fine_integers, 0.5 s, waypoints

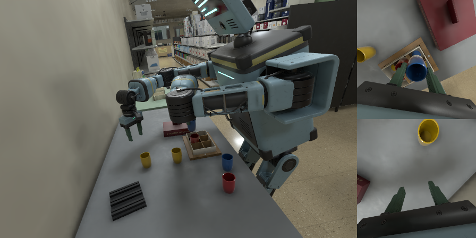R 578 -106 111, 0 0 -100, 71 70 0, 58. L 275 -131 134, 0 -1 -100, -71 -70 0, 47. Base. Camera 434 695 546, -10 -90 -43, -98 16 -10
57830,-10609,11117,-12060,-28989,-30,5788,27488,-13053,13395,28960,-12066,107,4697,0,0,0

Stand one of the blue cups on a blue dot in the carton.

57740,-10647,11115,-12064,-28989,-89,5788,27488,-13053,8395,29014,-12091,112,4109,-66,-33,1
